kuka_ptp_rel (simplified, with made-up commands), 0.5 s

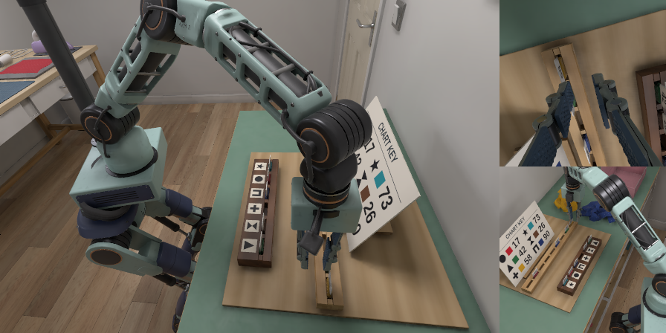R joints 24 44 -35 74 25 70 -135, 451 -414 113, -1 -1 -100, -97 26 0, 28. Torso joints 307. Camera 333 -673 592, 4 75 -66, 99 -14 -9

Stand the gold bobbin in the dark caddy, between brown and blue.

PTP_REL {A1 2.75, A2 5.32, A3 1.49, A4 -7.39, A5 1.08, A6 1.66, A7 0.93}
